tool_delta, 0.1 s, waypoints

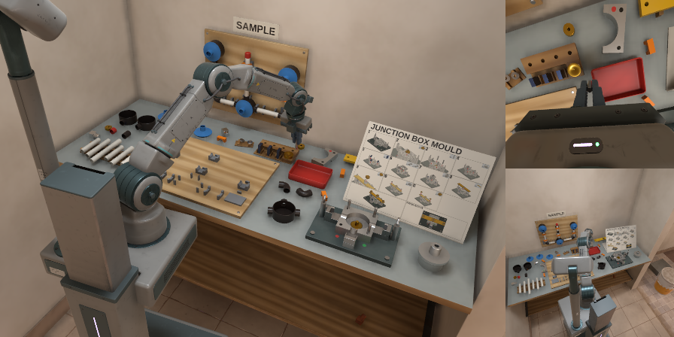R 205 889 1434, 15 97 20, 82 -1 -58, 9. Base. Camera 1868, 2 58 81, 100 -4 0

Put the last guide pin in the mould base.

R456557489499500503491 B500500500
